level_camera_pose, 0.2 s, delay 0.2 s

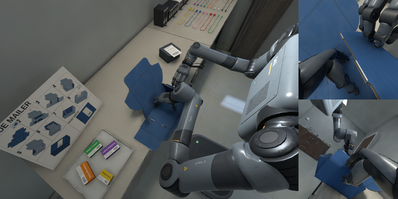R 153 685 542, -36 70 -61, -36 -71 -60, 29, tips 17 23 124, 26 69 125, 6 69 124, -15 70 121. L 78 739 441, 11 99 -7, 85 -13 -51, 90, tips 17 6 124, 28 -99 125, 6 -103 124, -17 -99 121. Base. Camera 1565, -3 84 55, 100 4 0
R538671385464570439464429440029t500500500i500500500m500500500r500500500 L519685360511599493585487449090t500500500i500500500m500500500r500500500 B500500500

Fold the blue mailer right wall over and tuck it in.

R538672386464570439464429440030m500501500 L519679358514599492586484451067t500487500i499513500m500512501r501514500
